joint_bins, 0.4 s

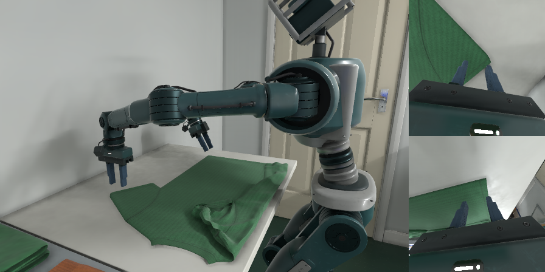R joints 83 23 -101 53 -73 101 -150, 499 -203 856, -49 -1 -87, 1 -100 1, 42. L joints 88 32 -105 54 -82 76 -68, 600 285 856, -1 0 -100, 100 1 -1, 40. Torso joints 376. Base. Camera -46 914 1226, 44 -87 -24, -89 -45 -1

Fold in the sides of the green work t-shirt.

125 124 127 121 127 126 124 97 124 125 128 123 128 125 126 92 128 128 128 128
